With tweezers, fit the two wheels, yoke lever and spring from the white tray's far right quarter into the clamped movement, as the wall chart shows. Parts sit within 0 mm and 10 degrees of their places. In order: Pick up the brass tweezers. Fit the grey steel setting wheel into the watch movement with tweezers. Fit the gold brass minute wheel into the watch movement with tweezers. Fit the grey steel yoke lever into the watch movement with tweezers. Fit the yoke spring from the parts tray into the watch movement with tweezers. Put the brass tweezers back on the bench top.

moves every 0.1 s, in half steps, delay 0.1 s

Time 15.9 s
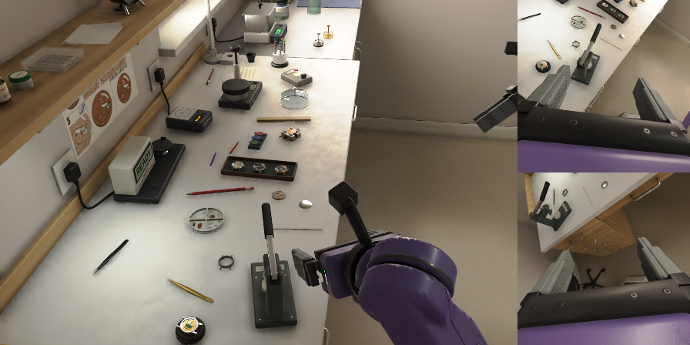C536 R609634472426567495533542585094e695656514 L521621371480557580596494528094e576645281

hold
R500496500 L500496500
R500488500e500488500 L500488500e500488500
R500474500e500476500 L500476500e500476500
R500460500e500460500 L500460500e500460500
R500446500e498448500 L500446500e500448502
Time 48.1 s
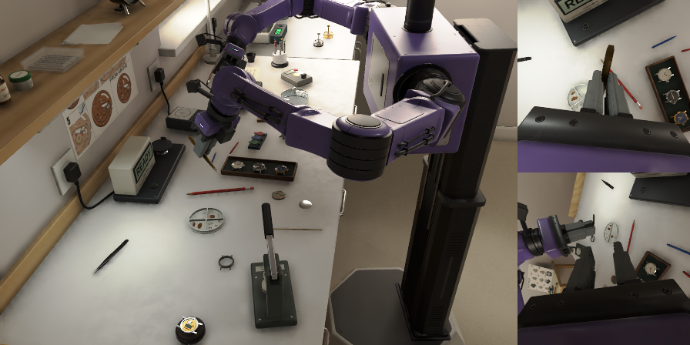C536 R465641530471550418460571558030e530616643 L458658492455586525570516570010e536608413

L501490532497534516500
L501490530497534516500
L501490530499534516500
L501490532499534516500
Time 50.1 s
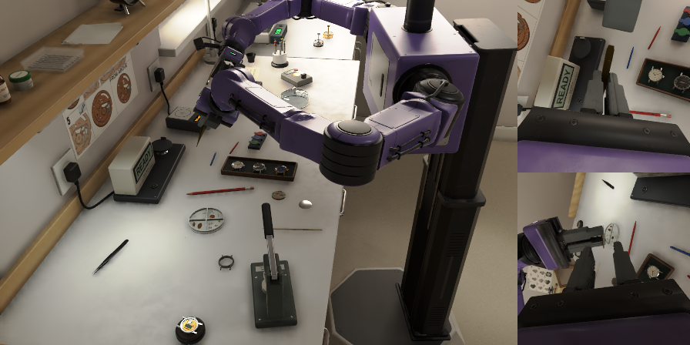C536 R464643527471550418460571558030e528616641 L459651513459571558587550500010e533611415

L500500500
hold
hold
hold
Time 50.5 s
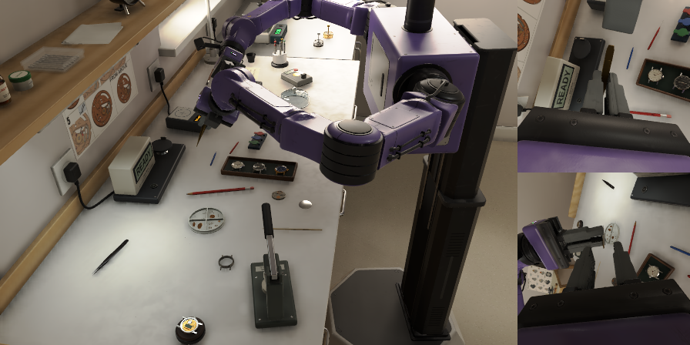C536 R464643527471550418460571558030e528616641 L459651513459571558587550500010e533611415

R498504492500500500486
R493510482
R491516474
R489518470
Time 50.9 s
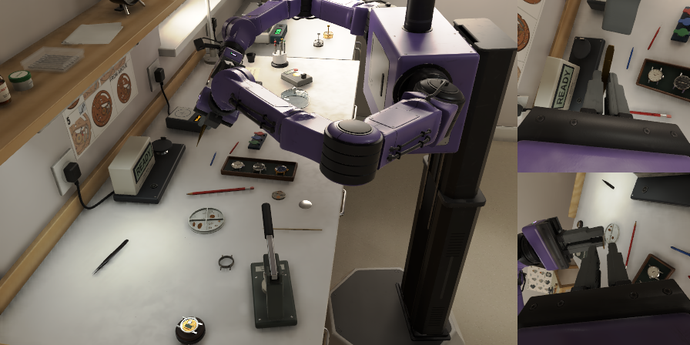C536 R463644525471550418460571558016e526616639 L459651513459571558587550500010e533611415

R489518470
R489518470
R489518470500500502500
R491518472
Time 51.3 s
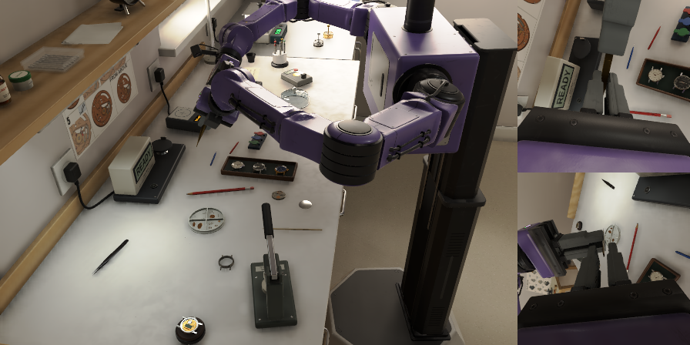C536 R462646521471550418460571558016e523617635 L459651513459571558587550500010e533611415

R493514480
hold
hold
hold
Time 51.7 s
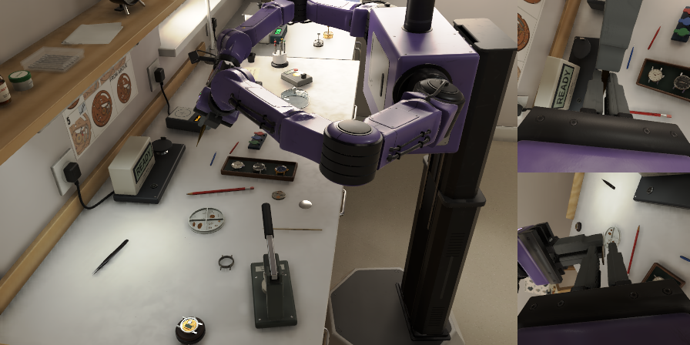C536 R461649518471550418459571558016e522617633 L459651513459571558587550500010e533611415

R500498500
R500498500500500500484
hold
hold
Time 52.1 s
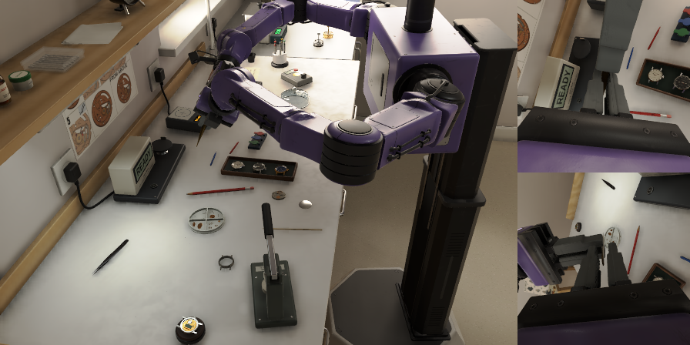C536 R461648518471550418459571558002e522617633 L459651513459571558587550500010e533611415

L500500500498500500500
hold
hold
hold
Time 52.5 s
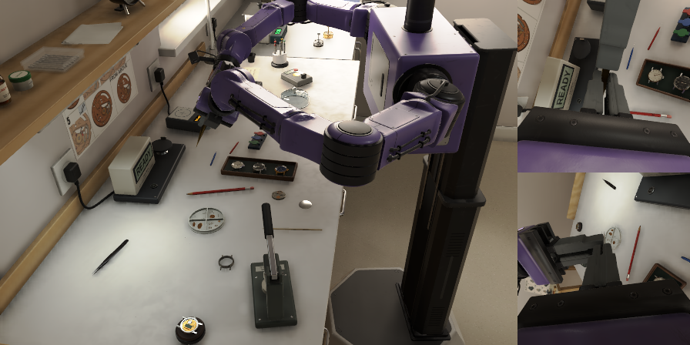C536 R461648518471549418459571557002e522618633 L459651513459570558587550500010e533611415

hold
L500500498498500500520
hold
R500500500
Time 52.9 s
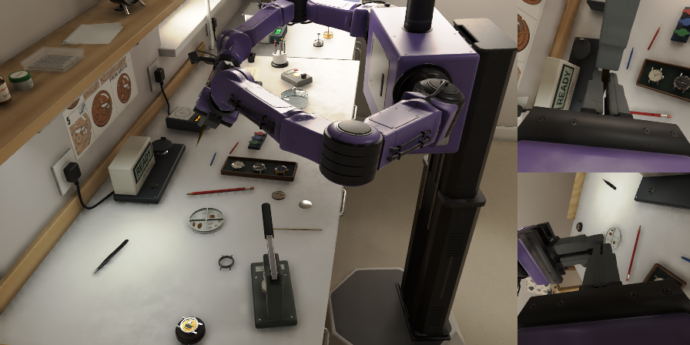C536 R461648518471550418459571557002e522618633 L459651513459571558587550500021e533611415

hold
hold
hold
L506492494500500500470
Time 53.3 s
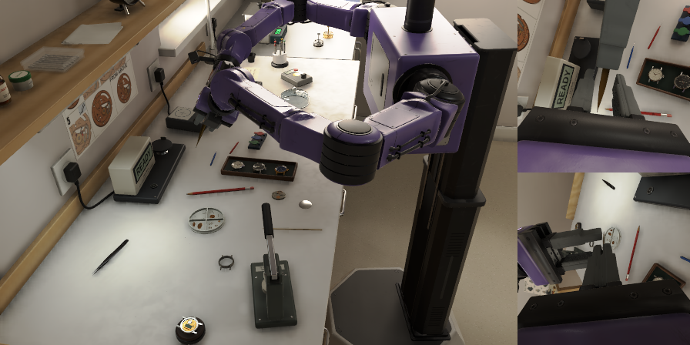C536 R461649518471550419459571558002e522617633 L459651513459571558587550499030e533611415

L513480483
L521466473
L525456465
L525456467
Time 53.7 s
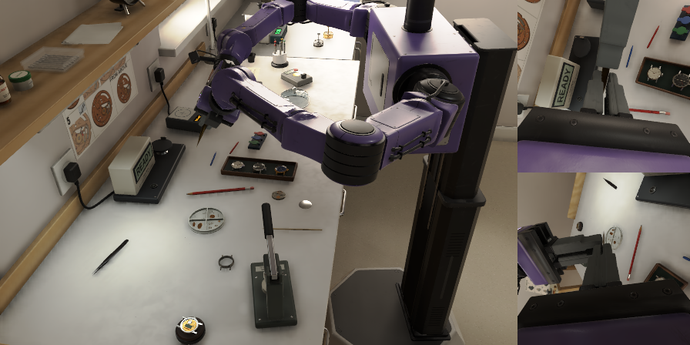C536 R461647517472549417458571556002e522618633 L460649511459571557587550500010e535610413

L519466475
hold
R500500500500500500500
hold
